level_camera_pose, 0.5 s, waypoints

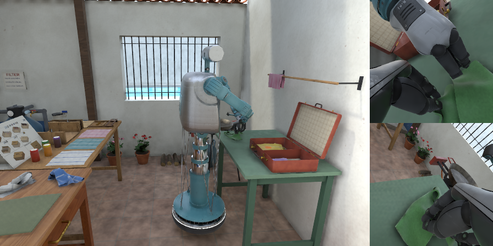R 464 615 1850, 0 100 0, -50 0 87, 0, tips 14 43 123, 22 52 126, 3 50 125. L 517 617 1913, 0 100 0, -58 0 82, 0, tips 15 -37 126, 20 -52 126, 2 -50 127. Base. Camera 682, 0 27 96, 100 0 0
R616654713500600500450500587000t500500500i500500500m500500500 L629654728500600500442500582000t500500500i500500500m500500500 B500500500

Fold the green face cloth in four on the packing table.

R617654708501600499450501587000t500503499i500498499m501499500 L630654724500600500442500582000t504467485i499519491m503512493 B500516500
